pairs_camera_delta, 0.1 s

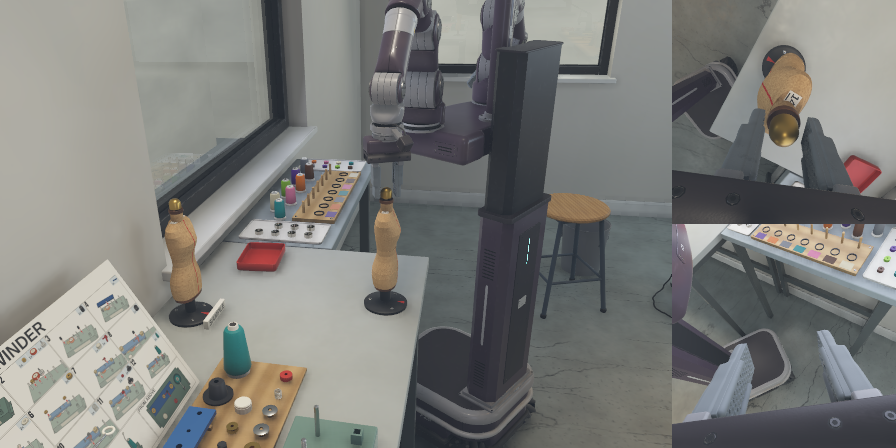R 505 -498 2093, -64 76 -7, -48 -33 81, 60. L 112 -73 1295, 3 91 41, -99 9 -14, 36. Base. Camera 756, -3 -91 -41

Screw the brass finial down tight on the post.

R: rotation rx=+0.0 ry=+0.0 rz=-0.1 | L: position x=+0 y=+0 z=+0 rotation rx=-0.7 ry=-25.1 rz=-11.2 | base forward=+0 left=+0 turn_left=+0.0
